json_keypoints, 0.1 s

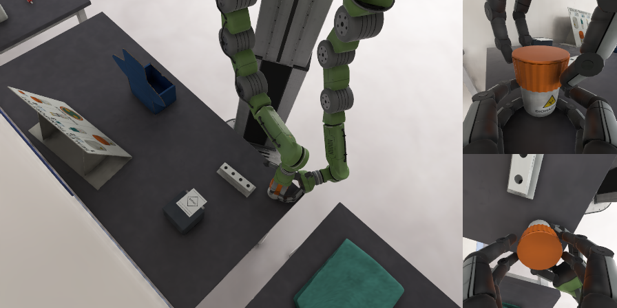R 449 128 88, 0 0 -100, -99 15 0, 73, tips 18 -44 146, 18 44 146, -18 45 146, -18 -44 146. L 445 136 29, 48 -85 -23, -87 -49 0, 54, tips 19 35 146, 18 -35 146, -18 -33 146, -18 34 146. Base. Camera 1041 -38 1372, -46 -3 -89, -24 97 9
{"right": {"points": [448.9, 127.3, 208.0, 494.4, 120.8, 87.9, 402.9, 134.8, 88.1], "thumb": [18.2, -44.3, 146.1], "index": [18.4, 44.2, 146.4], "middle": [-18.4, 44.5, 146.2], "ring": [-18.4, -44.2, 146.0]}, "left": {"points": [387.5, 238.1, 56.5, 412.5, 118.2, 29.2, 476.7, 154.1, 29.3], "thumb": [18.7, 34.6, 145.9], "index": [18.4, -35.0, 146.3], "middle": [-18.4, -33.5, 146.0], "ring": [-18.4, 33.8, 145.9]}, "base": [0.0, 0.0, 0.000]}

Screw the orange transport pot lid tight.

{"right": {"points": [449.0, 126.7, 208.3, 492.4, 143.7, 88.5, 405.8, 111.6, 88.1], "thumb": [18.2, -44.5, 146.1], "index": [18.4, 43.9, 146.4], "middle": [-18.4, 45.1, 146.1], "ring": [-18.4, -44.7, 146.0]}, "left": {"points": [387.4, 237.8, 56.1, 418.8, 121.4, 29.0, 470.3, 150.2, 29.1], "thumb": [18.4, -2.9, 130.5], "index": [18.4, 18.3, 119.4], "middle": [-18.4, 18.6, 119.4], "ring": [-17.4, -17.2, 121.8]}, "base": [0.1, 0.0, 0.000]}
